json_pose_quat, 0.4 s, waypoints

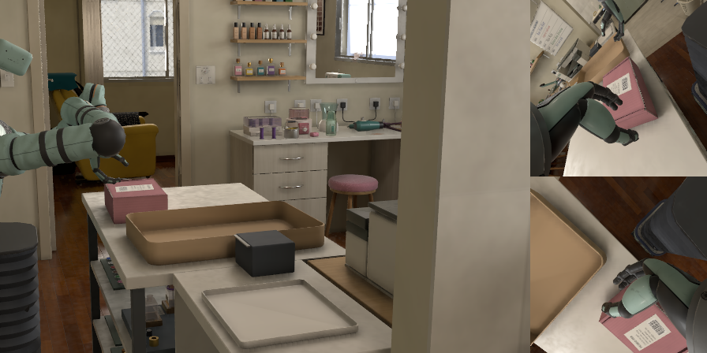R 426 -102 170, 88 -8 -47, -47 -6 -88, 36, tips 13 15 104, 18 63 105, 3 64 105. L 422 246 169, -1 1 -100, -33 94 1, 51, tips 13 -8 105, 18 -71 106, 4 -70 106. Base. Camera 159 -2129 567, 32 93 -20, 95 -32 1
{"right": {"position": [0.426, -0.102, 0.170], "rotation": [0.329, -0.608, 0.603, -0.398], "gripper": 0.036, "thumb": [0.013, 0.015, 0.104], "index": [0.018, 0.063, 0.105], "middle": [0.003, 0.064, 0.105]}, "left": {"position": [0.422, 0.246, 0.169], "rotation": [0.002, 0.169, -0.986, -0.003], "gripper": 0.051, "thumb": [0.013, -0.008, 0.105], "index": [0.018, -0.071, 0.106], "middle": [0.004, -0.070, 0.106]}, "base": [0.000, 0.000, 0.000]}

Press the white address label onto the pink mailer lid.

{"done": true}
